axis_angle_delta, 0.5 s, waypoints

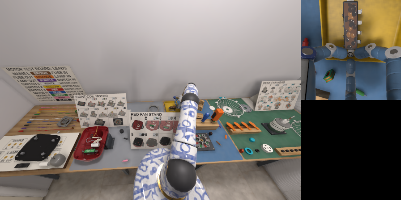R 585 -303 853, 4 28 -96, 80 -58 -13, 14, tips 0 -15 132, 13 8 133, -13 7 133. Base. Head -15 45. Camera 19 130 1612, 68 -18 -71, -26 -97 0

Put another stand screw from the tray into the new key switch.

position: 0.0 0.0 0.0; gripper: 0.2; thumb: 0.0 0.6 0.0; index: -0.5 -0.3 0.0; middle: 0.6 -0.3 -0.1
base: 0.0 0.0 0.0
head: 0.2 0.0
